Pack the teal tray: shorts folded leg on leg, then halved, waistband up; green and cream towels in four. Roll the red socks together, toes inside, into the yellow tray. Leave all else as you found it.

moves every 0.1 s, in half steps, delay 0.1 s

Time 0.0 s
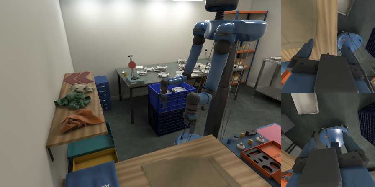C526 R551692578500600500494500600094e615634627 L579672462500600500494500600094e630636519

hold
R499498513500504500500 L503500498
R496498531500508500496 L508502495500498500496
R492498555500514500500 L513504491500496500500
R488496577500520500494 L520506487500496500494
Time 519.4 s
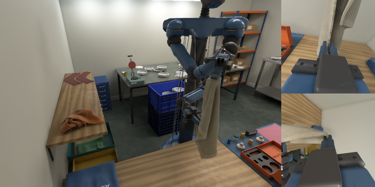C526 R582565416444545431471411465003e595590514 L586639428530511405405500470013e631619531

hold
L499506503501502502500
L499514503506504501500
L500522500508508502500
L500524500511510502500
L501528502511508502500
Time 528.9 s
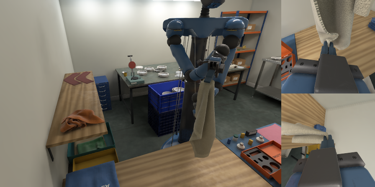C526 R577571421449550431470414459003e591596517 L593649431495544410407531520007e651630540

R486518519503498498500 L520482509504520481500
R485518521504498495500 L522484505503522479500
R485518524505496497500 L525484503502522477500
R484518527505496497500 L527484502502520477500
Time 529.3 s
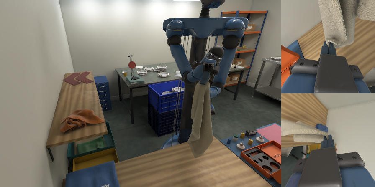C526 R574575426452553431469415456003e588601520 L598646432488548413417544536006e656631542

R483520530505496497500 L528482499502520477500
R483520530505496497500 L531484497502522477500
R483520532505496497500 L533484496499522477500
R481522534505496497500 L534484495499520477500
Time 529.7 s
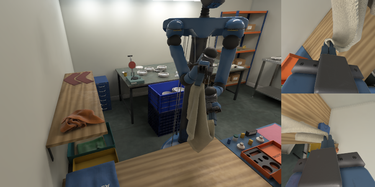C526 R570580432455557431469418452003e585606524 L604642432483552416433556549006e660632543

R481522534503496498500 L533484493502520477500
R484524534503496498500 L533482493502520477500
R484526534505496497500 L534482490500520478500
R483528532505496497500 L534482490500522478500
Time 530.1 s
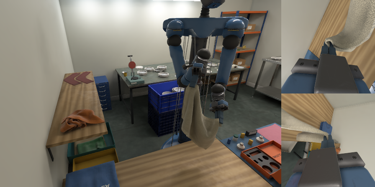C526 R566585439458559431470419449003e581612529 L612638431479556420452566558006e662632543

R483528532505496497500 L532480491502522477500
R487530532505496497500 L533480493502520477500
R488532529507496496500 L531478492500520478500
R487534528507496496500 L529478493502522477500
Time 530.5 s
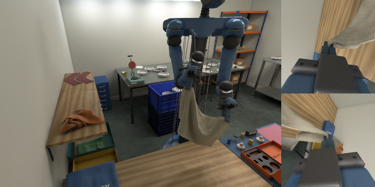C526 R563592446462563432469422445003e577617535 L619634429476561424474571565006e663632540

R490538528508496497500 L529476493503524479500
R490544528509496496500 L529474493501524480500
R490548525508496495500 L528474492501522480500
R490550525507496496500 L528472492503522479500
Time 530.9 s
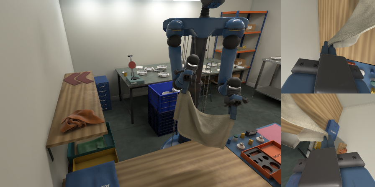C526 R560601452466568435469426440003e574622541 L626629427473566430498572569006e664630535

R490554525509496496500 L530472491504522481500
R492556524509496496500 L530470491503524482500
R493554523508496497500 L527470490501522480500
R496546519507496496500 L521476491501518483500
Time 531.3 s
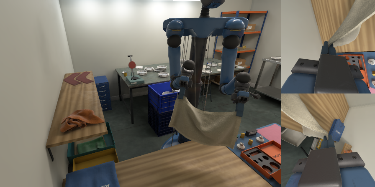C526 R558614458470572438469431434003e572626550 L632623425472572436521569569005e664627526

R495534515505498497500 L516482495502512489500
R498516508 L509490499501506494500
R499504503
hold
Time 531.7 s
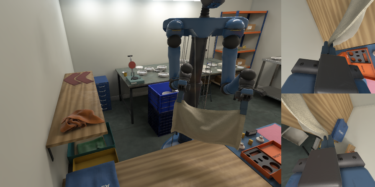C526 R557620460472575439469433432003e570629556 L635620424472575439532567568005e664625521

hold
hold
hold
hold
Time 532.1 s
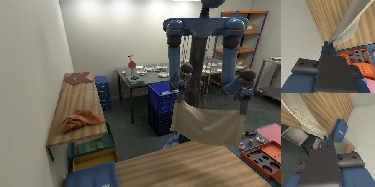C526 R557620460472574439469433432003e570629556 L635620424472575439531567568005e664625521

hold
hold
hold
R500500500 L500500500
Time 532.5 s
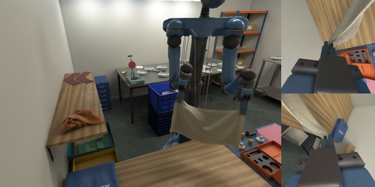C526 R557620460472574439469433432003e570629556 L635620424472575439531567568005e664625521

R500508500e500510500 L500508500e500510500
R501522502e500524500 L500522500e500524500
R501536502e500536500 L500536500e500536500
R500546500e500542504 L500546500e502542503
